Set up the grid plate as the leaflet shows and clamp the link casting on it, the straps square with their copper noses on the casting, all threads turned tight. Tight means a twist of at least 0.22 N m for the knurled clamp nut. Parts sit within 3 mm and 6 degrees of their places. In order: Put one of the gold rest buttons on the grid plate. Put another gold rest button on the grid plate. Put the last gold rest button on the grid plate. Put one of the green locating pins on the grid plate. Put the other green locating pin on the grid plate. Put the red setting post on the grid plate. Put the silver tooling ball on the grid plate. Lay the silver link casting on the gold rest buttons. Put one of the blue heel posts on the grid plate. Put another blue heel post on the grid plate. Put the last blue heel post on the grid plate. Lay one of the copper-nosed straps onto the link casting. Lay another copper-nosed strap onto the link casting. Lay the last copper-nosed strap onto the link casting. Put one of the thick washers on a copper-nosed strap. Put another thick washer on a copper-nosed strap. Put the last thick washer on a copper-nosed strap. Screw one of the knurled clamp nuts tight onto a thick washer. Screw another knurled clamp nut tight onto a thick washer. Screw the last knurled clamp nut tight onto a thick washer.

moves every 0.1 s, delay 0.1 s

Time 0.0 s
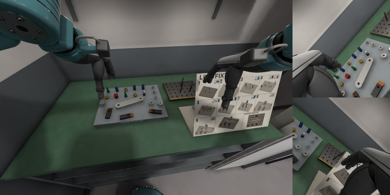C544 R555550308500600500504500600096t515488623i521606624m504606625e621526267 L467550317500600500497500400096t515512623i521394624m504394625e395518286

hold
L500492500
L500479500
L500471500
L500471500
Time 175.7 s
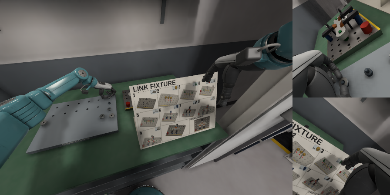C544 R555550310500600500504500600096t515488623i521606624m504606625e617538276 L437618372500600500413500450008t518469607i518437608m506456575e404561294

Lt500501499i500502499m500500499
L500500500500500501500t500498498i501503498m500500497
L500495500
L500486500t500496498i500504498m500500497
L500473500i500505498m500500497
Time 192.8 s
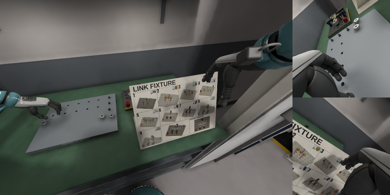C544 R555550310500600500504500600096t515488623i521606624m504606625e617538276 L373607326500600501422500438038t515480624i524427625m506427625e366545246

L480506489499503500500
L491504496
L498501499500500501500
hold
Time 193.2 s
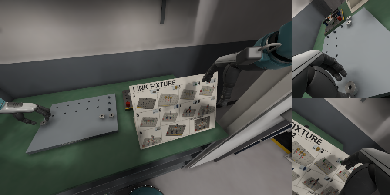C544 R555550310500600500504500600096t515488623i521606624m504606625e617538276 L363609321500600500419500441038t515480624i524427625m506427625e366546245

hold
hold
L501506501t500499500i500501500m500501500
L501512501
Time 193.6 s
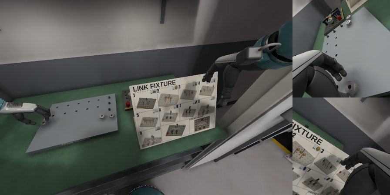C544 R555550310500600500504500600096t515488623i521606624m504606625e617538276 L363609321500600500419500441038t515480624i524427625m506427625e366546245

L501515500
L500513500
hold
L500502500
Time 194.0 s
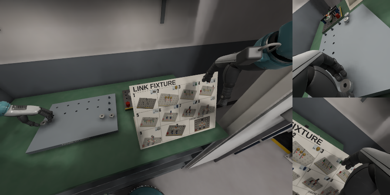C544 R555550310500600500504500600096t515488623i521606624m504606625e617538276 L363614321500600500419500441036t515479624i524428625m506428625e366547246

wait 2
Lt500495500i500505500m500505500
hold
Li500505500m500505500
Lt500496500i500505500m500505500
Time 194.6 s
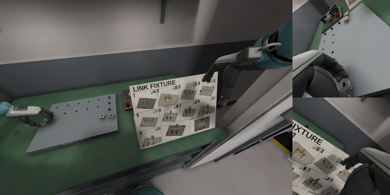C544 R555550310500600500504500600096t515488623i521606624m504606625e617538276 L363615321500600500419500441029t515475624i524431625m506431625e366548246

Lt500496500i500505500m500505500
Lt500496500i500505500m500505500
Lt500499500i500501500m500501500
Lt500495499i499502499m500501499
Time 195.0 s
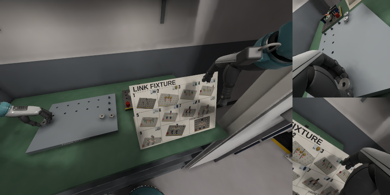C544 R555550310500600500504500600096t515488623i521606624m504606625e617538276 L363615321500600500419500441023t515473625i524436626m506436626e366548246

Lt500491497i499504498m500503498
Lt501489497i499505498m500504498
L500498500
L500493500i499506499m500505499
L500484500
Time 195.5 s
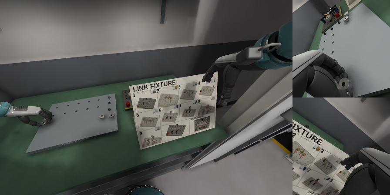C544 R555550310500600500504500600096t515488623i521606624m504606625e617538276 L363615321500600500419500441021t515472624i524436625m507436625e366547246

L500476500
L500468500
L500460500
L500458500
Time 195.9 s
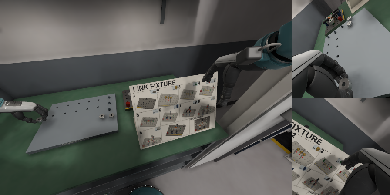C544 R555550310500600500504500600096t515488623i521606624m504606625e617538276 L363605321499600500419500441021t516472624i524436626m507436625e366545244

L500462500
L500474500
L500488500
L500497500
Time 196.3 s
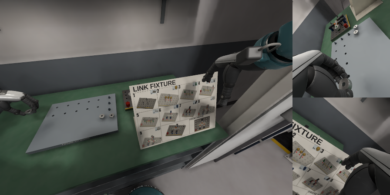C544 R555550310500600500504500600096t515488623i521606624m504606625e617538276 L363590321499600500419500441021t516472624i524436626m507436625e365542243

hold
hold
R500497500 L500497500
R500490499e497496501 L500490500e500494500
R500482498e495491501 L500481500e501488500
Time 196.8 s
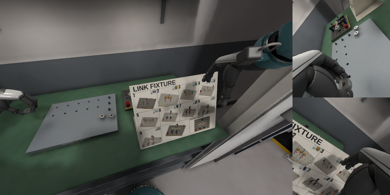C544 R555550310500600500504500600096t515488623i521606624m504606625e617538276 L363589321500600500419500441021t516472624i524436626m507436625e365542243

R500476499e494486501 L500476499e501486501
R500477500e495485500 L500478499e501488501
R500480501e496485499 L500481501e502489501
R500482501e498485497 L501482501e502490502
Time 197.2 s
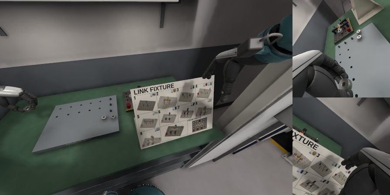C544 R555548312500600500504500600096t515488623i521606624m504606625e614540279 L363587323500600500419500441021t516472624i524436626m507436625e366544246

R500486501e500486495 L500485500e503492503
Re501491496 L500494500e503499503
hold
hold
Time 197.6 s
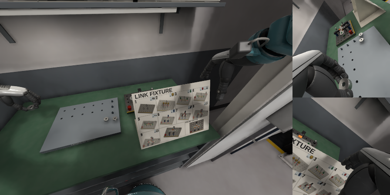C544 R555550315500600500503500600096t515488623i521606624m504606625e614542280 L363590326500600500419500441021t516472624i524436626m507436625e367550250

hold
hold
B500500499
B500500493
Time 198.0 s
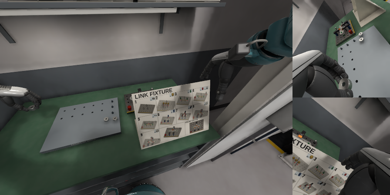C544 R555550315500600500504500600096t515488623i521606624m504606625e614542280 L363590326500600500419500441021t516472624i524436626m507436625e367550250

B500500481
B500500467
B500500454
B500500444
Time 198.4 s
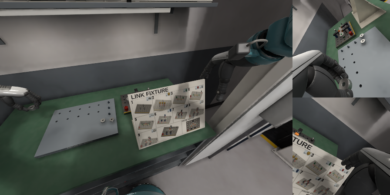C544 R555550315500600500504500600096t515488623i521606624m504606625e614542280 L363590326500600500419500441021t516472624i524436626m507436625e367550250

B500500436
Lt500490498m499505498 B500500430
B500500427
B500500426
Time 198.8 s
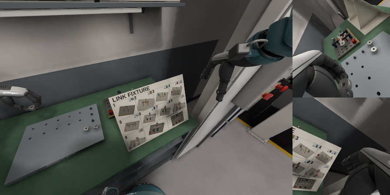C544 R555550315500600500504500600096t515488623i521606624m504606625e614542280 L363590326500600500419500441021t516472624i524436626m507436625e367550250

B500500428
B500500433
B500500440
B500500450
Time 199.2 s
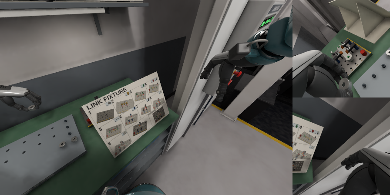C544 R555550315500600500504500600096t515488623i521606624m504606625e614542280 L363590326500600500419499441021t515472624i523436626m506437625e367550250

B500500461
B500500474
B500500487
B505496497
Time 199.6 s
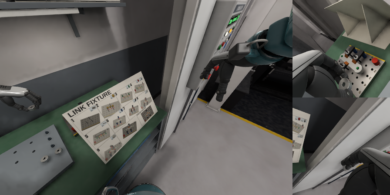C544 R555550315500600500503500600096t515488623i521606624m504606625e614542280 L363590326499600500419499441021t515472624i523436626m506437625e367550250

B516488501
B527478501
B534473500
B534474500
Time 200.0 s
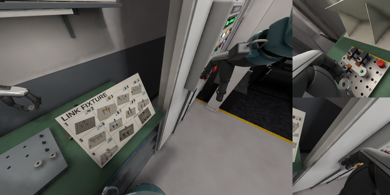C544 R555550315500600500504500600096t515488623i521606624m504606625e616542282 L363590326500600500419500441021t515472624i523436626m506437625e369550252

B526480500
B512490500
hold
hold
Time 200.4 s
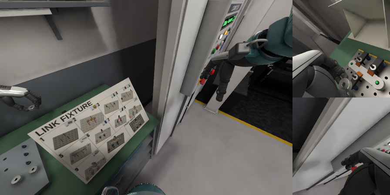C544 R555551315500600500503500600096t515488623i521606624m504606625e614542279 L363590326499600500419499441021t515472624i523436626m506437625e366550249

hold
hold
hold
hold
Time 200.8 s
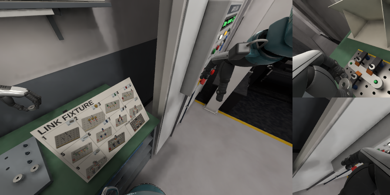C544 R555551315500600500504500600096t515488623i521606624m504606625e614542279 L363590326500600500419500441021t515472624i523436626m506437625e367550249

hold
hold
hold
hold
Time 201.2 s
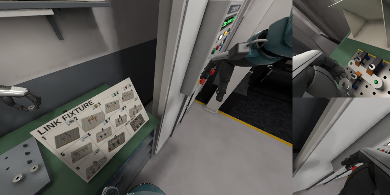C544 R555550315500600500504500600096t515488623i521606624m504606625e614542280 L363590326500600500419500441021t515472624i523436626m506437625e367550250

L506502501500498500500
L513506503500495500500
L523511506500490500500
L533516509500486500500
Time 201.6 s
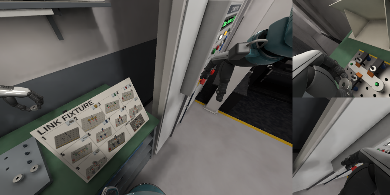C544 R555550315500600500504500600096t515488623i521606624m504606625e614542280 L367591327499600500422499437021t515472624i523436626m506437625e366548246

L542520511500483500500
L547523512500481500500
L549525512501481499500
L547525512501482499500
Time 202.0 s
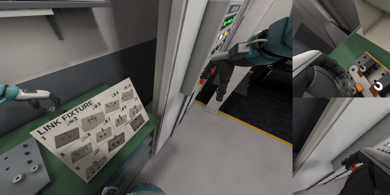C544 R555550315500600500504500600096t515488623i521606624m504606625e614542280 L385600331499600499441498420021t515472624i523436626m506437625e365547244

L536524509501486499500
L522521506501491499500
L510513503
L504506501501499500500
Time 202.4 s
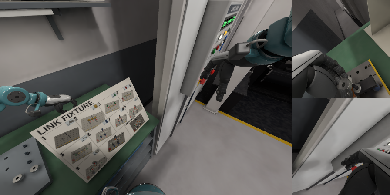C544 R555550315500600500504500600096t515488623i521606624m504606625e614542280 L397609334500600499455499411021t515472624i523436626m506437625e366552246

hold
L500500500
hold
hold
hold
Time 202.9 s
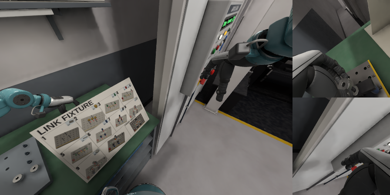C544 R555550315500600500504500600096t515488623i521606624m504606625e614542280 L398611335500600500456500410021t515472624i523436626m506437625e366552246

L500502500
L500504500
L500506500
L500507500
L500511500
